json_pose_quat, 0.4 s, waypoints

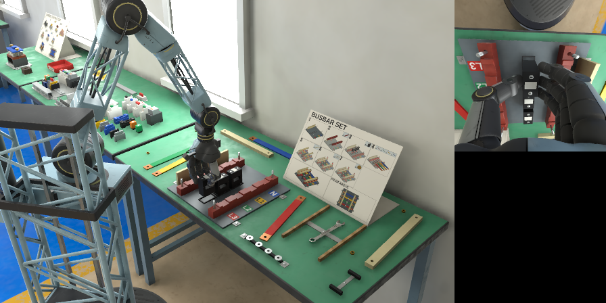R 303 -353 101, 4 6 -100, 60 80 7, 25, tips 0 -25 176, 30 22 178, 0 23 178, -30 23 178. Base. Camera -1123 -823 1066, 84 23 -49, 24 -97 -4
{"arm": {"position": [0.303, -0.353, 0.101], "rotation": [0.008, 0.314, 0.949, 0.033], "gripper": 0.025, "thumb": [0.000, -0.025, 0.176], "index": [0.030, 0.022, 0.178], "middle": [0.000, 0.023, 0.178], "ring": [-0.030, 0.023, 0.178]}, "base": [0.000, 0.000, 0.000]}

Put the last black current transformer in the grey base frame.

{"arm": {"position": [0.303, -0.353, 0.098], "rotation": [0.008, 0.312, 0.949, 0.032], "gripper": 0.009, "thumb": [0.000, -0.009, 0.170], "index": [0.030, 0.013, 0.175], "middle": [0.000, 0.014, 0.176], "ring": [-0.030, 0.014, 0.175]}}
